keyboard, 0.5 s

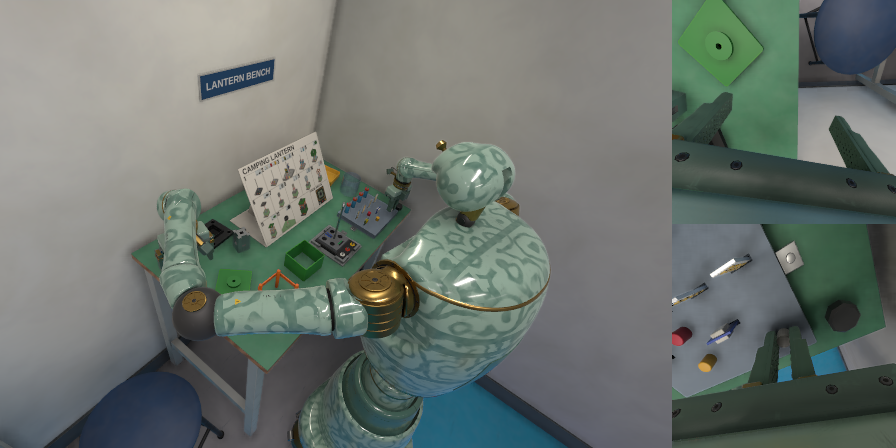R 422 885 1102, 0 100 0, 76 0 65, 14. L -249 777 594, 0 100 1, -76 1 -64, 110. Base. Camera 923, 14 67 73, 98 -20 0

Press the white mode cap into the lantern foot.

R> a20 r24 s31 q1 x14
